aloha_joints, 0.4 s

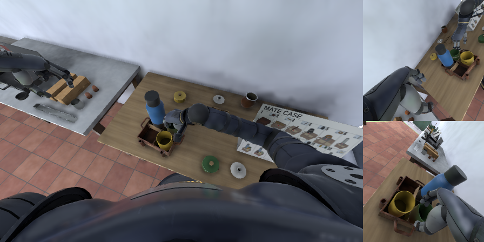R joints 36 29 -63 124 32 -75 24, 387 12 169, 0 1 -100, 62 79 1, 48, tips 15 16 125, 24 79 126, 6 78 125, -10 41 66, -21 39 60. L joints 113 87 -99 104 115 -72 -33, 455 390 400, 0 -1 -100, -64 77 -1, 56, tips 15 -11 125, 24 -82 125, 6 -82 125, -10 -40 66, -21 -40 59. Torso joints 747. Base. Head -5 60. Camera 117 -5 704, 50 -4 -87, -9 -100 0
[1.977, 1.513, -1.732, 1.815, 2.008, -1.252, -0.581, 0.58, 0.015, -0.011, 0.125, 0.024, -0.082, 0.125, 0.006, -0.082, 0.125, -0.010, -0.040, 0.066, -0.021, -0.040, 0.059, 0.624, 0.499, -1.106, 2.171, 0.567, -1.311, 0.422, 0.50, 0.015, 0.016, 0.125, 0.024, 0.079, 0.126, 0.006, 0.078, 0.125, -0.010, 0.041, 0.066, -0.021, 0.039, 0.060, 0.747, 0.000, 0.000, 0.000, -0.085, 1.047]

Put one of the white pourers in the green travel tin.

[1.977, 1.513, -1.732, 1.815, 2.007, -1.252, -0.581, 0.59, 0.016, -0.011, 0.125, 0.024, -0.082, 0.125, 0.006, -0.082, 0.125, -0.010, -0.040, 0.066, -0.021, -0.040, 0.059, 0.518, 0.686, -0.990, 2.179, 0.452, -1.270, 0.629, 0.44, 0.015, 0.018, 0.124, 0.024, 0.076, 0.125, 0.006, 0.075, 0.125, -0.010, 0.041, 0.067, -0.021, 0.039, 0.059, 0.747, 0.000, 0.000, 0.000, -0.085, 1.047]
